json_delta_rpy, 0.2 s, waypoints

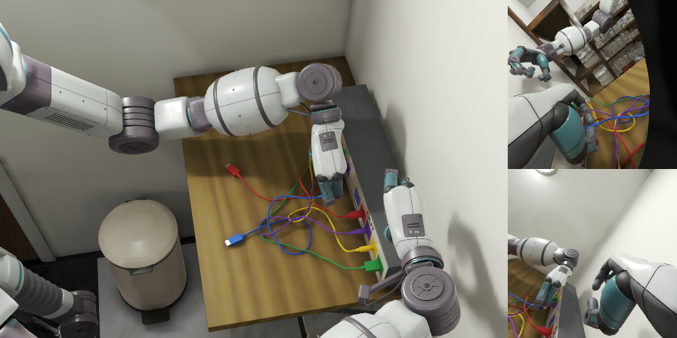R 776 -64 223, 16 67 -73, 9 72 68, 8, tips 24 38 133, 26 79 135, 9 55 93. L 706 69 62, 9 -25 -97, 4 97 -24, 0, tips 24 -45 133, 28 -69 135, 9 -56 79. Base. Camera 418 -640 1205, 10 58 -81, 98 -18 -1

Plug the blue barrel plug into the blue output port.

{"right": {"position": {"x": -0.7, "y": 0.7, "z": 0.7}, "rotation": {"roll": 0.1, "pitch": -0.2, "yaw": 0.0}, "thumb": {"thumb_x": 0.1, "thumb_y": -0.4, "thumb_z": -0.5}, "index": {"index_x": -0.1, "index_y": 0.7, "index_z": 0.0}, "middle": {"middle_x": 0.0, "middle_y": -0.8, "middle_z": -0.4}}, "left": {"position": {"x": 18.7, "y": -3.4, "z": -16.0}, "rotation": {"roll": -0.4, "pitch": 0.7, "yaw": 1.6}, "thumb": {"thumb_x": 0.7, "thumb_y": -7.0, "thumb_z": -3.2}, "index": {"index_x": 0.6, "index_y": 6.7, "index_z": -3.9}, "middle": {"middle_x": 0.0, "middle_y": -0.1, "middle_z": 0.0}}, "base": {"forward": 0.1, "left": 0.1, "turn_left": 0.0}}
